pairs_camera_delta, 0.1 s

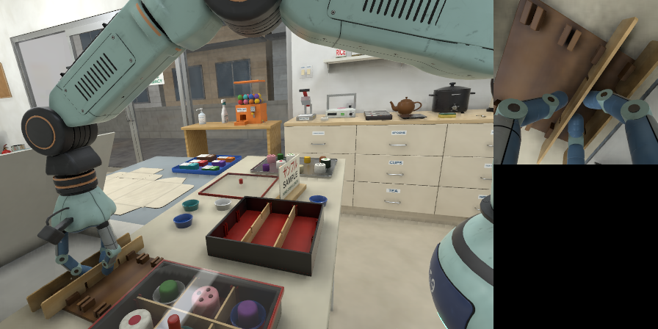R -272 185 467, 8 96 27, -91 -4 41, 20, tips 0 -19 147, 15 9 146, -16 9 146. Base. Camera 320, -7 -96 -27

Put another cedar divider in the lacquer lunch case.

position x=+0 y=+0 z=+0 grip=-9 thumb thumb_x=+0 thumb_y=+5 thumb_z=+0 index index_x=-4 index_y=-2 index_z=+0 middle middle_x=+3 middle_y=-2 middle_z=+0 | base forward=+0 left=+0 turn_left=+0.0
